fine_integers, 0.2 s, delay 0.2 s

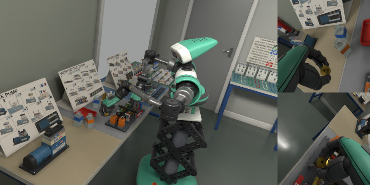R 339 115 94, 2 -1 -100, 12 99 -1, 27, tips 15 26 124, 24 68 125, 6 68 126, -10 40 64, -21 39 59. L 501 332 137, 0 1 -100, -87 -49 0, 18, tips 14 -29 124, 23 -63 125, 6 -63 125, -11 -43 56, -22 -42 51. Base. Camera 256 1543 882, 5 -91 -42, -98 -14 17
33897,11460,9438,1806,31189,-122,2671,1478,2609,12441,2400,6763,12536,613,6798,12558,-961,4031,6442,-2138,3903,5864,50070,33233,13661,-27103,15806,47,1816,1420,-2946,12411,2298,-6252,12518,588,-6272,12541,-1050,-4253,5603,-2219,-4160,5055,0,0,0

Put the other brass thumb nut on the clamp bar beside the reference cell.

34063,11520,9367,-8892,30009,-72,2633,1543,2604,12432,2397,6772,12534,609,6794,12567,-963,4051,6608,-2137,3895,5976,50089,33219,13669,-27102,15807,53,316,1690,-5240,11616,2173,-4905,12044,564,-5343,12158,-1070,-4271,5592,-2183,-4160,5041,0,-3,-2
